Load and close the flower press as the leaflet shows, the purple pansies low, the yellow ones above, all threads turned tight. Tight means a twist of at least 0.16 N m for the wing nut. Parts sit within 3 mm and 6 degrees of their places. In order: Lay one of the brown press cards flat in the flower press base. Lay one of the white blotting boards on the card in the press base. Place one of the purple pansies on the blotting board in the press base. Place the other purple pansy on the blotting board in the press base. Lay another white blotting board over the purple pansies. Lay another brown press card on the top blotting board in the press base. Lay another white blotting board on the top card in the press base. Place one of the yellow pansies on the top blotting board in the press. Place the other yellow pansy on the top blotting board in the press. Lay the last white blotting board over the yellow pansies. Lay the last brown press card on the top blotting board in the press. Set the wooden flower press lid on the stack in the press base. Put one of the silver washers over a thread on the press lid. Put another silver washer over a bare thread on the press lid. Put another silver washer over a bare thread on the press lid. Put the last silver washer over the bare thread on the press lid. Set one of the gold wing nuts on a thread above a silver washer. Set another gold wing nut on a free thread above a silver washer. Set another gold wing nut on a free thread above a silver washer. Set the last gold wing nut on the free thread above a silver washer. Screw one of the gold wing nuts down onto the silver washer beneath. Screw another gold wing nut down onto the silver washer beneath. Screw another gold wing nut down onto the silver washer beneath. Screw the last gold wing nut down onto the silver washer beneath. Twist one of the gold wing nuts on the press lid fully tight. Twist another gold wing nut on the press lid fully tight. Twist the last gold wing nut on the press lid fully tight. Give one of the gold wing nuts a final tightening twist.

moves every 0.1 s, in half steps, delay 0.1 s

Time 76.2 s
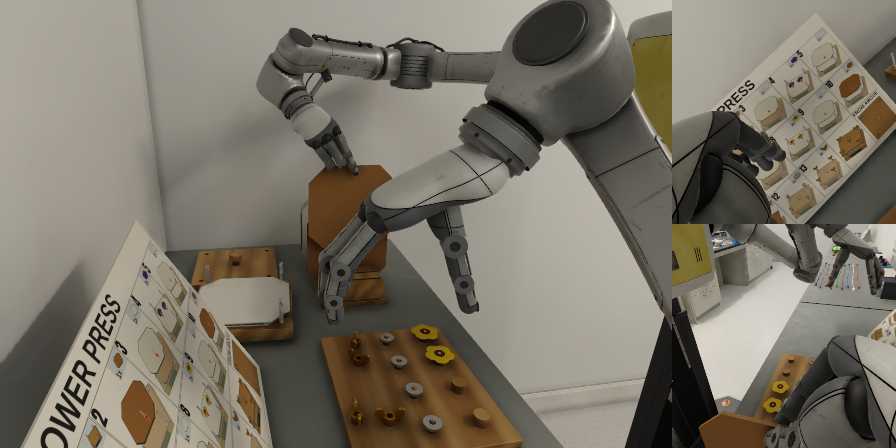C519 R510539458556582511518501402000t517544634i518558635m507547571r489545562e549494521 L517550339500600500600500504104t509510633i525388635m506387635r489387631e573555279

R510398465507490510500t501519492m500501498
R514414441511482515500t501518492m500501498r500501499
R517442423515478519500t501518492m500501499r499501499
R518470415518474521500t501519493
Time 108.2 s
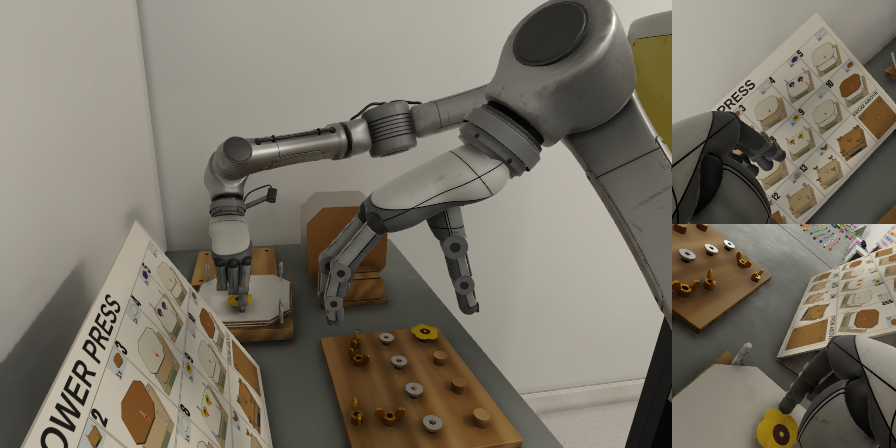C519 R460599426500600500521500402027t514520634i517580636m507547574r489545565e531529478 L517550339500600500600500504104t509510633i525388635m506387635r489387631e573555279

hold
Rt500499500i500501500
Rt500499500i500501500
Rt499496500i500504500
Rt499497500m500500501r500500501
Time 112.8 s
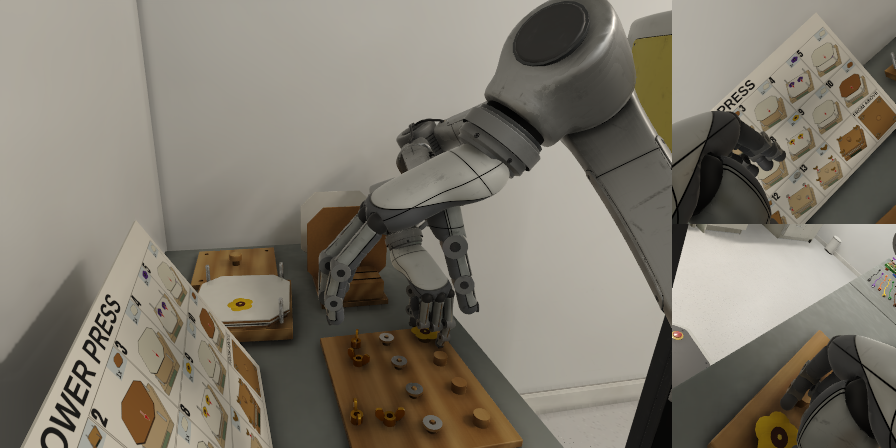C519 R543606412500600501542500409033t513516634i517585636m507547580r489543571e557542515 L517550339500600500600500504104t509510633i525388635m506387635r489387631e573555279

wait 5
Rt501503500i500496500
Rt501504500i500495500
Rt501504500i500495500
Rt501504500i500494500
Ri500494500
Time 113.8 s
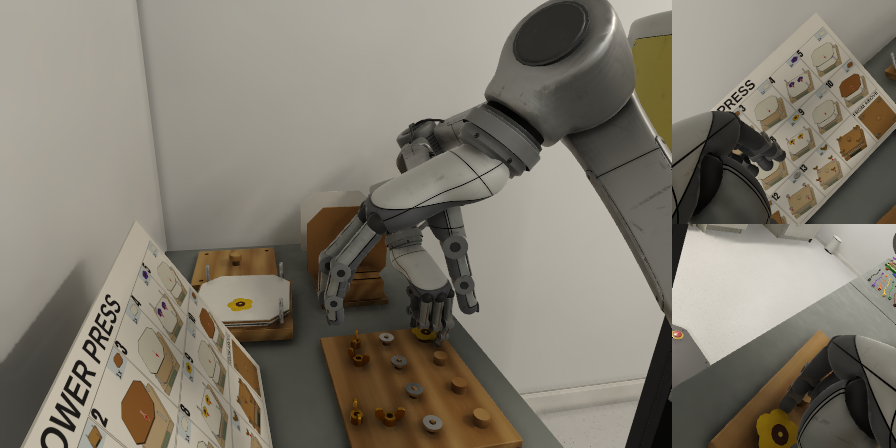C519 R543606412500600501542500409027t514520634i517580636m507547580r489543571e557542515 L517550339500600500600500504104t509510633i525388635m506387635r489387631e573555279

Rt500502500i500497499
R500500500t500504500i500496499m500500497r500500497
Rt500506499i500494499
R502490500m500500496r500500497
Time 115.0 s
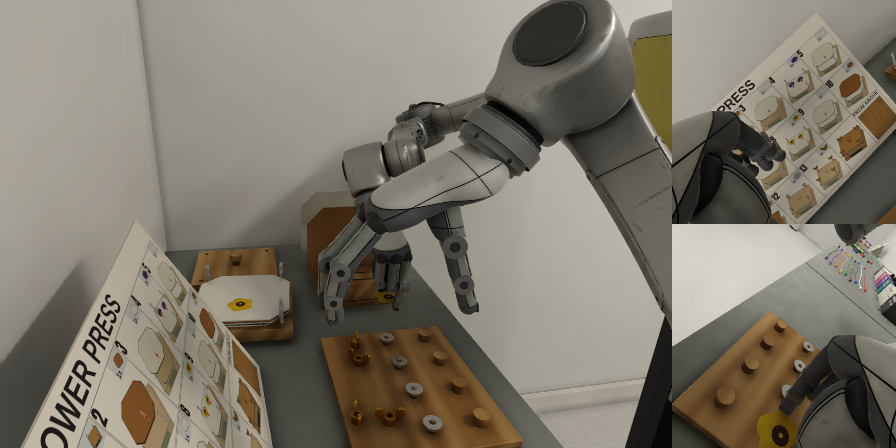C519 R521590420500600500519500402026t514520634i516578636m507547575r489544566e555530520 L517550339500600500600500504104t509510633i525388635m506387635r489387631e573555279

R396476537500532502500
R396482537500534502500
R397488539502534502500t500505499m500500499r500500499
R395492540500532502500t500505499e481490483
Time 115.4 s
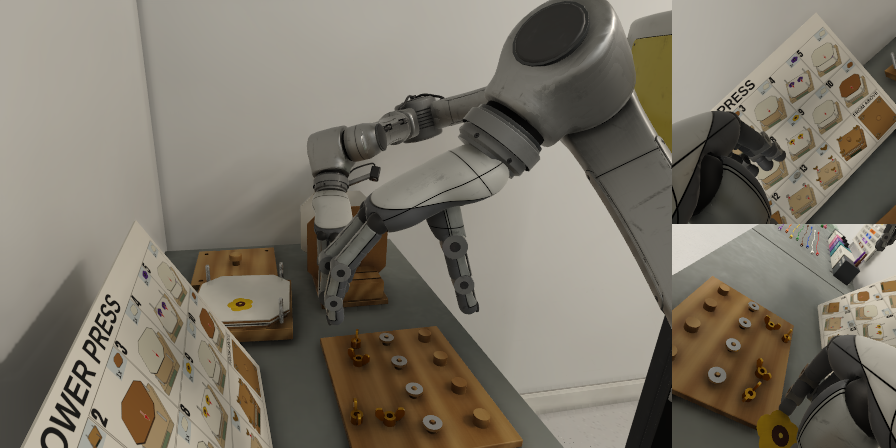C519 R499586428501600500495500400026t514520634i516578636m507547575r489544566e553527519 L517550339500600500600500504104t509510633i525388635m506387635r489387631e573555279

R396498537500532502500t500505499e478496477
R396508537500534502500t500505500e476502472
R399518539502534502500t499505500
R404526537502532502500t499505500
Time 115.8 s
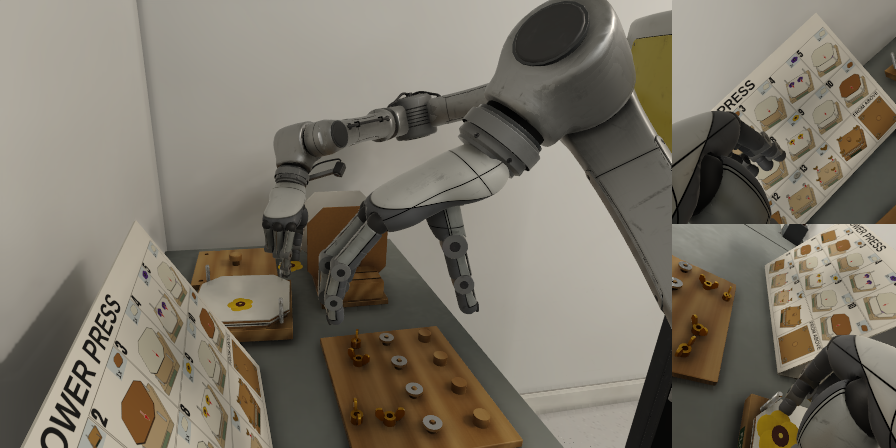C519 R476586436501600499471500404026t513520634i516578636m507547574r489544565e549526514 L517550339500600500600500504104t509510633i525388635m506387635r489387631e573555279

R414530532502528504500t499506499i501495499
R432528525500524504500t499506499
R453522515500516504500t499506499
R476512508502510502500t499505499
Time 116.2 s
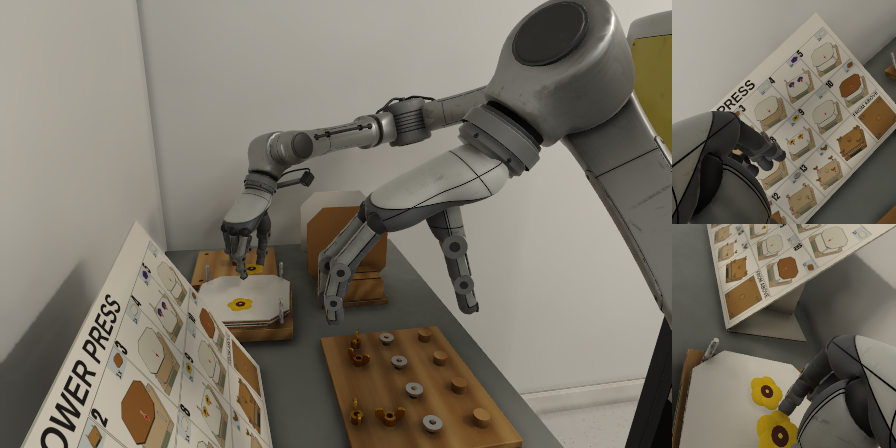C519 R459592443501600499454499411026t514520634i516578636m507547574r489544565e545529508 L517550339500600500600500504104t509510633i525388635m506387635r489387631e573555279

R492504503502504502500t499505499
Rt499505499
R504500500t499506499
Rt499506499
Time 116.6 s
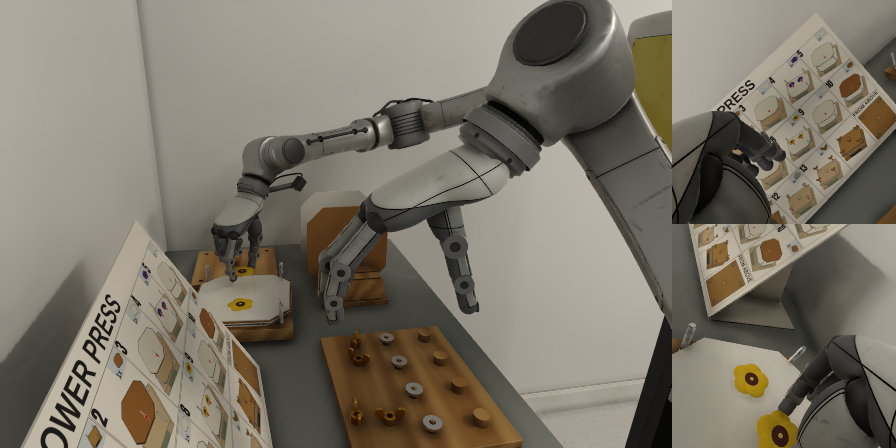C519 R457593444500600500451500413026t514520634i516577635m507547574r489544565e544529507 L517550339500600500600500504104t509510633i525388635m506387635r489387631e573555279

Rt499506499
R502500500t499505499
R504510500t499505499
R506520498t499505500
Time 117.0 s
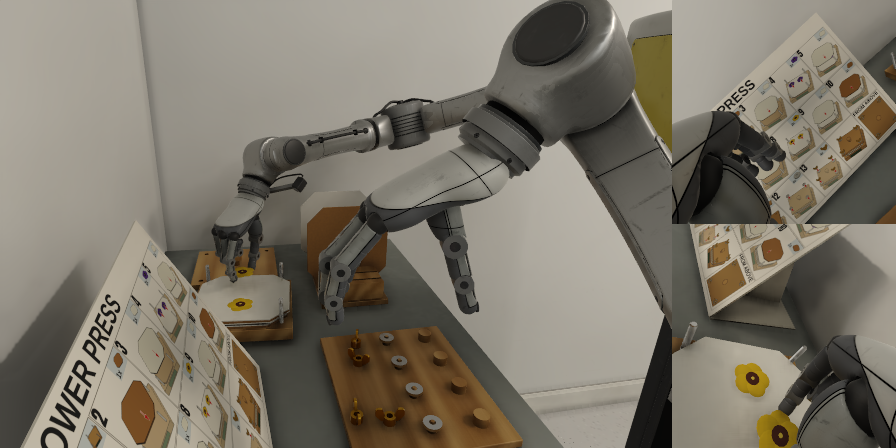C519 R457594444500600500451500413026t514520634i516578635m507547574r489544565e544530507 L517550339500600500600500504104t509510633i525388635m506387635r489387631e573555279

R506522498t499505500
R504518498t499506500
R504510500t499506499
Rt499506499
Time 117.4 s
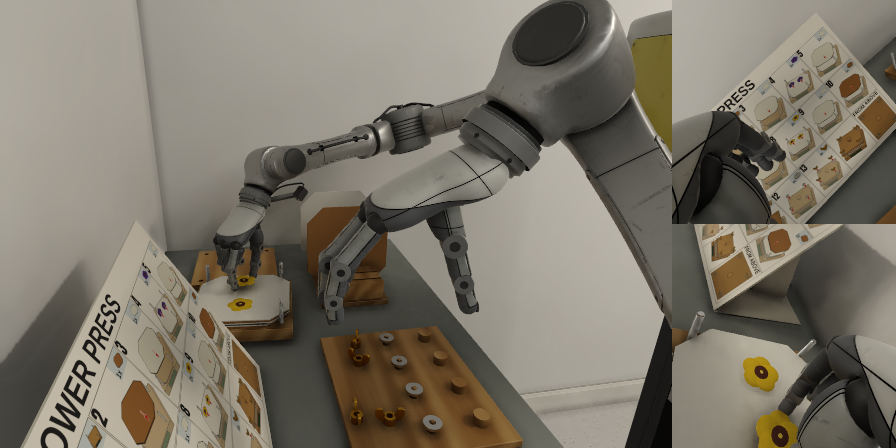C519 R458599443500600500451500413026t513520634i517578635m507547574r489544565e545532506 L517550339500600500600500504104t509510633i525388635m506387635r489387631e573555279

Rt499506499
R502498500t499505499
Rt499504500i500496500
Rt500501500i500499500
Rt500499500i500501500
hold
Rt500499500i500501500
Rt500499500i500501500
Rt499497500i500503500
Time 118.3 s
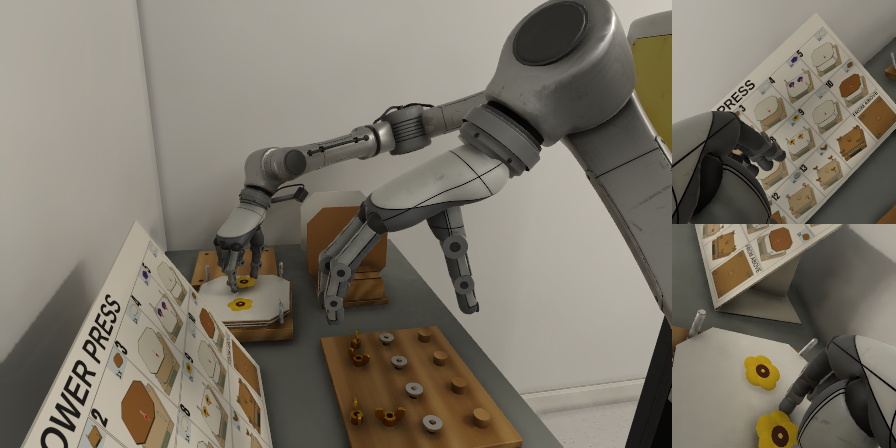C519 R458599443500600500451500413029t513518634i516579636m507547574r489544565e545532506 L517550339500600500600500504104t509510633i525388635m506387635r489387631e573555279

Rt499497500i500505500m500500501r500500501
Rt500498500i500505500m500500504r500499503
Rt500501500m500500505r500499505
Rt500501500
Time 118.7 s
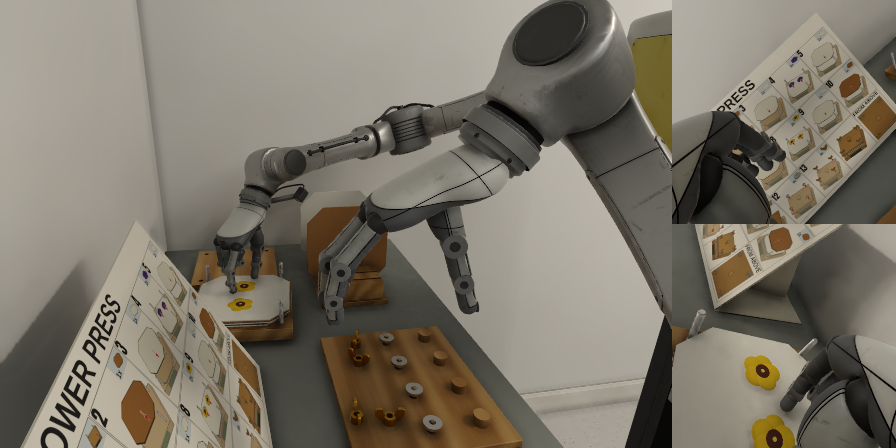C519 R458599443500600500451500413034t513515634i516585636m507547576r489544567e545532506 L517550339500600500600500504104t509510633i525388635m506387635r489387631e573555279

R502496500m500500502r500500503
R502494500
R502486500m499500501
R502480500
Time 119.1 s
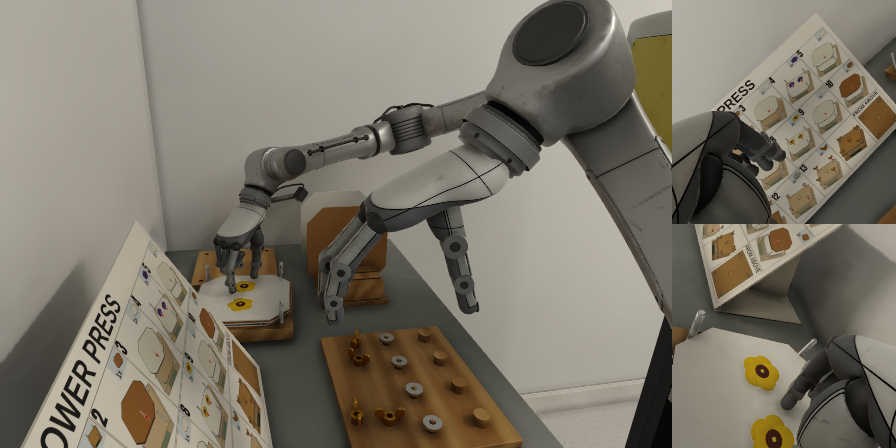C519 R458598443500600500451500413033t513516634i516585636m507547579r489543571e545532506 L517550339500600500600500504104t509510633i525388635m506387635r489387631e573555279

R502468500m500500501
R504460500
R502458500e494476504
R502464500
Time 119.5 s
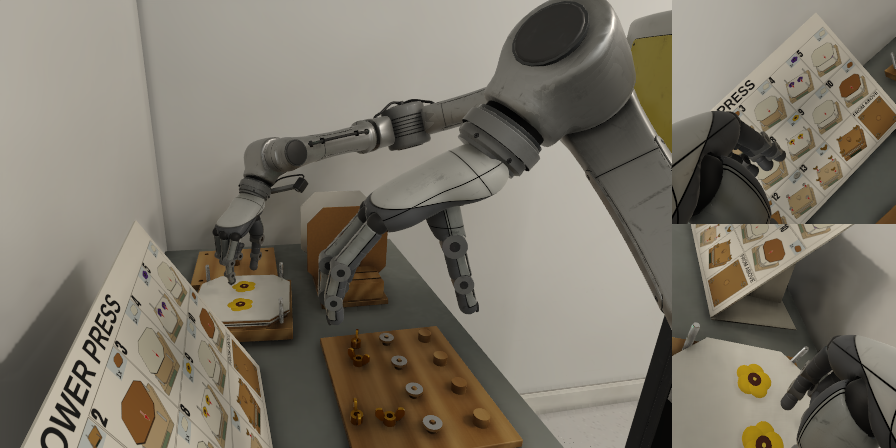C519 R458592443500600500451500413033t513516634i516585636m507547580r489543571e545528508 L517550339500600500600500504104t509510633i525388635m506387635r489387631e573555279

R502474500
R504484500
R502492500
R502496500
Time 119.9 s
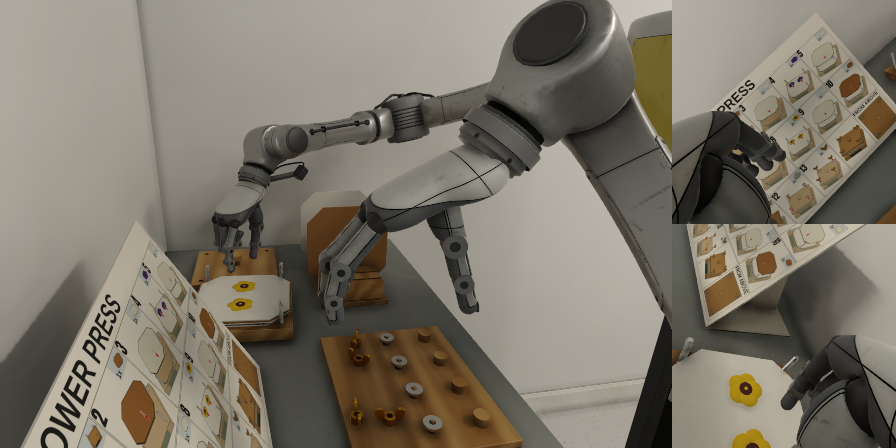C519 R458587443500600500451500413033t513516634i516585636m507547580r489543571e544526509 L517550339500600500600500504104t509510633i525388635m506387635r489387631e573555279

hold
hold
R506482504500496498500t501503500i500496500
R509462509500492494500t501506500i500493500
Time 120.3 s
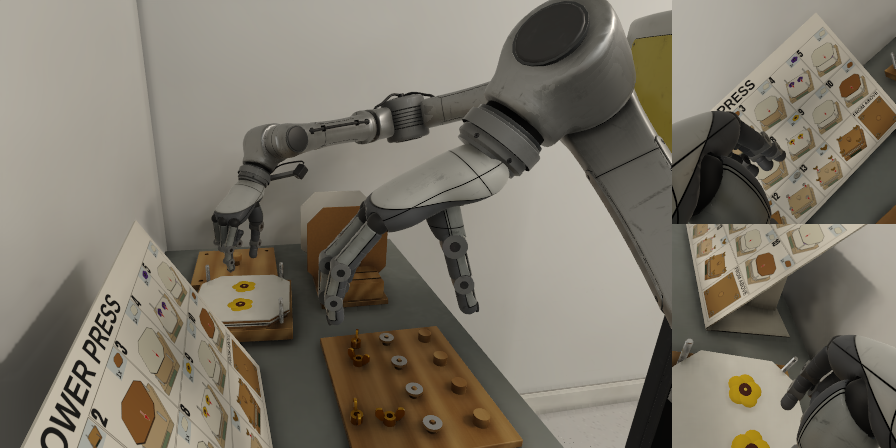C519 R458586444500600500452500412032t513517634i516584636m507547580r489543571e544525509 L517550339500600500600500504104t509510633i525388635m506387635r489387631e573555279

R513436515497488488500t502509500i500490500
R518418521497484484500t502510500i500490500
R520402525497480480500t502510500i500489500
R522392527496478478500t502510500i500493500
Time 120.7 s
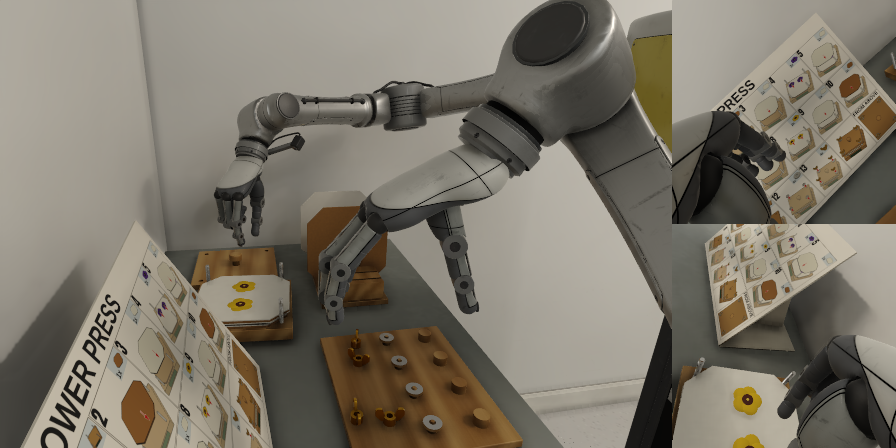C519 R461570448510599499462503407014t515528634i516572636m507547580r489543571e542517510 L517550339500600500600500504104t509510633i525388635m506387635r489387631e573555279

R524390528496476478500t501505500i500493500
R524392530496476478500t500503500e472438474
R526394532498476476500i501496499
R530394534498476476500t500505499i501495498m500500498r500500498
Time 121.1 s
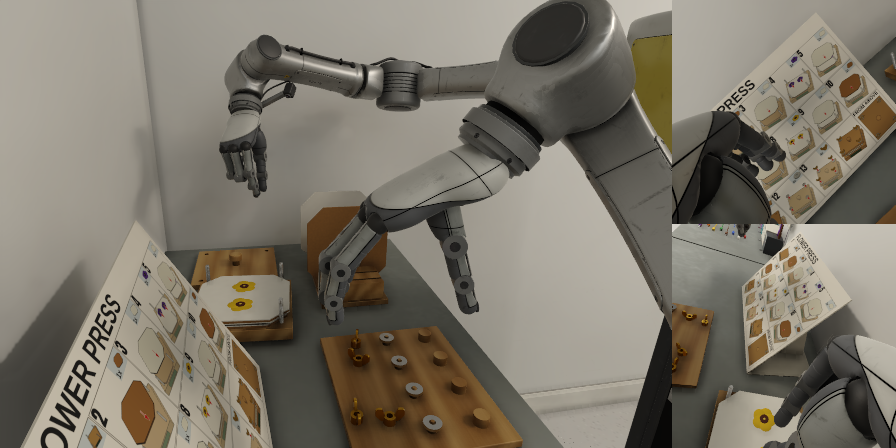C519 R467548454526597499479505402005t516534634i517564636m507547580r489543571e539505507 L517550339500600500600500504104t509510633i525388635m506387635r489387631e573555279

R537400541496474474500t500502500i500501500m499500500r500500501
R544408549496472474500t500501500i499502501r500500501
R552428560498472474500m500500501e490458479
R563448572498474474500e498460498
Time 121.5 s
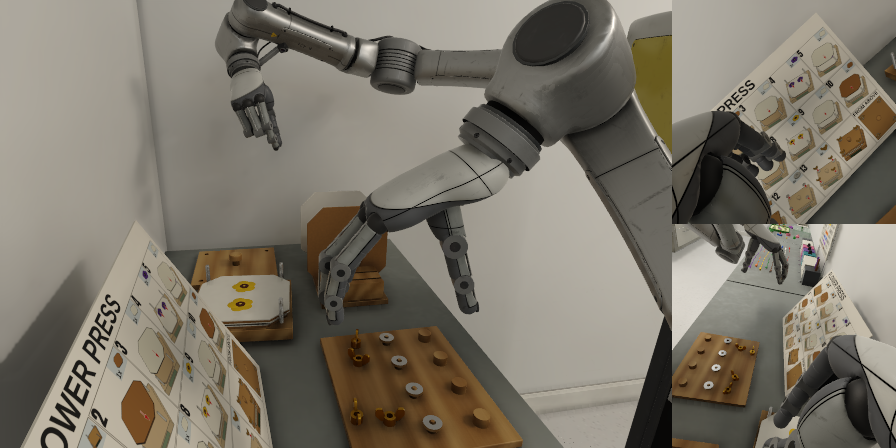C519 R476530465541591503499504400003t516536634i517565636m506547580r489543572e537495504 L517550339500600500600500504104t509510633i525388635m506387635r489387631e573555279

R570478579496476474500e509462515
R570508583496478478500e520464527
R568536579499482482500e522482532
R563558572499488488500e529508540
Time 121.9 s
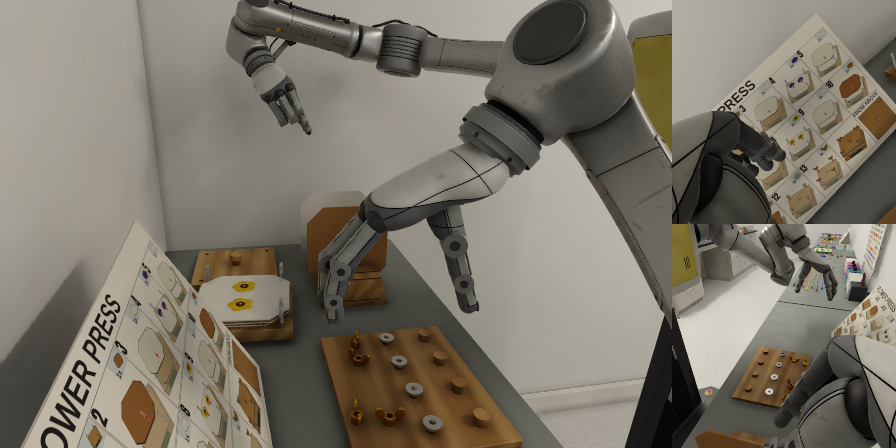C519 R490530481553584508515500401003t516536634i517565636m507547580r489543572e542488512 L517550339500600500600500504104t509510633i525388635m506387635r489387631e573555279

R554576560499494492500e529530540
R548586553e525536536
R541584541502498498500
R532574534
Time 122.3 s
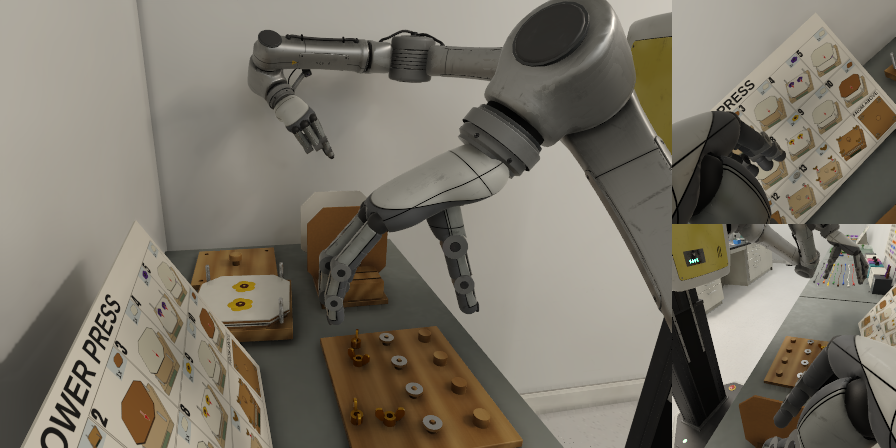C519 R500547493556582510518500402003t516536634i517565636m507547580r489543572e549495521 L517550339500600500600500503104t509510633i525388635m506387635r489387631e573556279

R524554522
R517536515
R511514507
R506502502500500500500
